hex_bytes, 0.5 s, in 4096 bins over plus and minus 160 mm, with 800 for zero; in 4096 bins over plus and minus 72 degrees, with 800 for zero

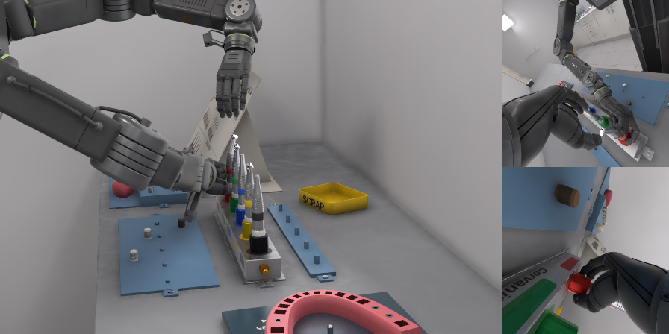R -51 458 1611, 78 41 47, -52 0 85, 23, tips 13 22 104, 23 59 105, 8 57 105, -8 33 53, -17 33 48. L -53 290 1611, 0 100 0, 23 0 97, 47, tips 13 -10 105, 18 -69 105, 3 -69 105, -10 -69 103, -23 -71 92. Base. Camera 514, -1 25 97, 100 3 0

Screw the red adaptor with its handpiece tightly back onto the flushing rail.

8027F97FE9798028B8F268008008007FA7F17F78008008008028007D47F78047CF7FB8038038008008006A9800800800800800800800800800800800800800800800800800800
